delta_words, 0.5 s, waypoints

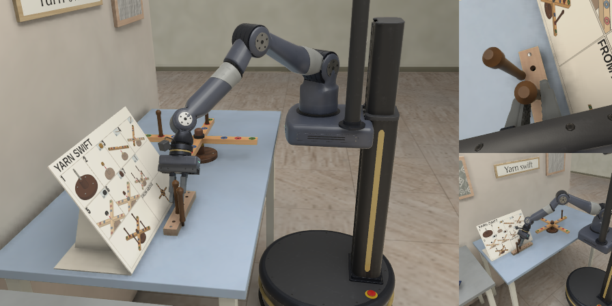R -170 603 1098, -9 83 -55, -99 0 16, 16. Base. Camera 670, -1 39 92, 100 4 0

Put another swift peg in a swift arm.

R up 11 close 7 B500500500
